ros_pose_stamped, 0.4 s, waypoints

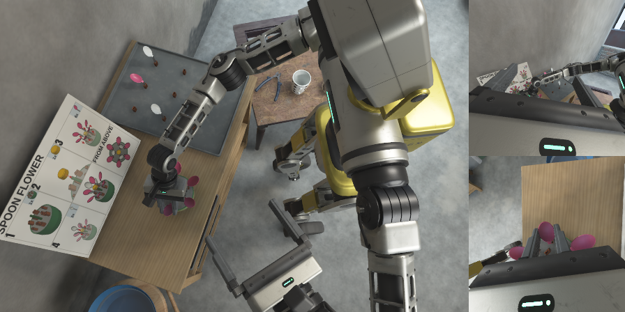R 530 120 121, 11 49 -87, 97 -25 -1, 27. L 332 233 578, 43 -89 -16, -90 -40 -19, 110. Base. Camera 356 283 1113, -4 -29 -96, -99 12 0
right_pose: {position: {x: 0.5301, y: 0.1198, z: 0.1210}, orientation: {x: -0.763, y: -0.592, z: -0.202, w: 0.163}}
right_gripper: {position: 0.0273}
left_pose: {position: {x: 0.3319, y: 0.2335, z: 0.5784}, orientation: {x: 0.604, y: -0.467, z: 0.578, w: 0.290}}
left_gripper: {position: 0.1100}
base: {forward: 0.0000, left: 0.0000, turn_left: 0.000}

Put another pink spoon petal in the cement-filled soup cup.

right_pose: {position: {x: 0.5301, y: 0.1196, z: 0.1203}, orientation: {x: -0.763, y: -0.592, z: -0.201, w: 0.163}}
right_gripper: {position: 0.0463}
left_pose: {position: {x: 0.3322, y: 0.2335, z: 0.5782}, orientation: {x: 0.604, y: -0.467, z: 0.578, w: 0.290}}
